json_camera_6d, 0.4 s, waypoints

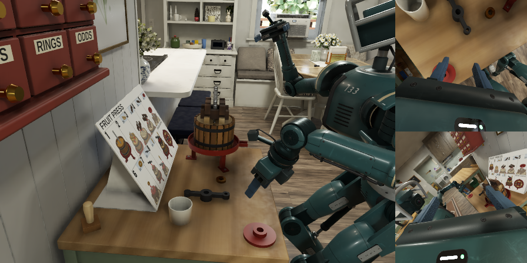R 299 -401 1208, -38 42 -82, -84 21 50, 110. L 160 151 785, -30 70 64, 73 -26 63, 56. Base. Camera 550, 2 -92 -40
{"right": {"position": [0.299, -0.401, 1.208], "rotation": [-0.385, -0.881, -0.275, -0.841, 0.212, 0.498], "gripper": 0.110}, "left": {"position": [0.160, 0.151, 0.785], "rotation": [-0.607, -0.663, 0.438, 0.735, -0.259, 0.627], "gripper": 0.056}, "base": [0.000, 0.000, 0.000]}

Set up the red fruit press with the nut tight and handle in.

{"right": {"position": [0.299, -0.401, 1.208], "rotation": [-0.385, -0.881, -0.275, -0.841, 0.211, 0.499], "gripper": 0.110}, "left": {"position": [0.176, 0.222, 0.737], "rotation": [-0.723, -0.612, 0.319, 0.592, -0.313, 0.742], "gripper": 0.056}, "base": [0.000, 0.000, 0.000]}
